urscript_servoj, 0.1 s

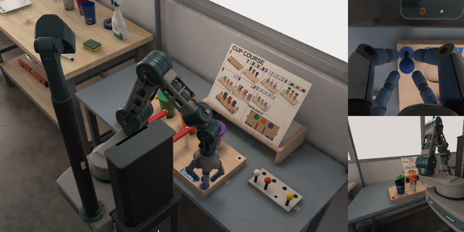R joints 77 84 15 124 0 41 -117, -204 -261 57, 0 0 -100, 72 -70 0, 40, tips 0 -29 158, 30 0 157, 0 29 157, -29 0 157. Torso joints 593. Base. Camera -794 437 1226, 55 -49 -68, -67 -74 0
servoj([1.3515, 1.4699, 0.2554, 2.1728, 0.0007, 0.7138, -2.0482])
rq_move(192)
set_thumb([0.000, -0.029, 0.158])
set_index([0.030, 0.000, 0.157])
set_middle([0.000, 0.029, 0.157])
set_ring([-0.029, 0.000, 0.157])
set_torso([0.593])
set_base([0.000, 0.000, 0.0000])

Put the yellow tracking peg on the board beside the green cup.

servoj([1.3491, 1.4696, 0.2280, 2.1668, 0.0010, 0.7467, -2.0457])
set_index([0.031, 0.000, 0.157])
set_middle([0.000, 0.030, 0.157])
set_ring([-0.030, 0.000, 0.157])
